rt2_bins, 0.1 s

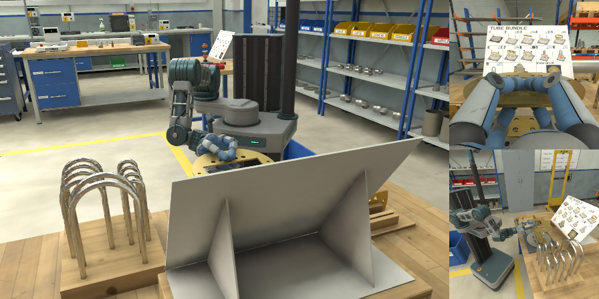R 579 145 179, 73 66 15, 55 -45 -70, 5, tips 0 -11 156, 11 0 156, 0 13 156, -13 0 157. Base. Camera 1393 470 561, -86 -35 -37, -37 93 -2

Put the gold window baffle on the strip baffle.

0 128 128 125 129 127 128 255 128 128 128 128 128 128 128 128 128 128 128 128 128 128 128
